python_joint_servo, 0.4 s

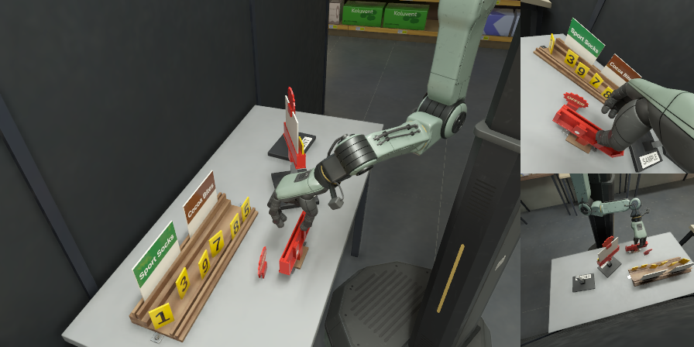R joints -90 -9 113 -35 -85 59, 189 391 125, 5 1 -100, 88 47 5, 38, tips 19 28 149, 31 85 150, 8 85 150, -14 49 79. Torso joints 734. Base. Camera -335 878 843, 63 -48 -62, -64 -77 -6
arm.servo_j([-1.574, -0.157, 1.978, -0.609, -1.483, 1.032])
arm.gripper.move(0.038)
arm.move_thumb(0.019, 0.028, 0.149)
arm.move_index(0.031, 0.085, 0.150)
arm.move_middle(0.008, 0.085, 0.150)
arm.move_ring(-0.014, 0.049, 0.079)
torso.move(0.734)
base.move(0.000, 0.000, 0.000)

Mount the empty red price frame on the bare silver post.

arm.servo_j([-1.577, -0.167, 1.946, -0.598, -1.445, 1.062])
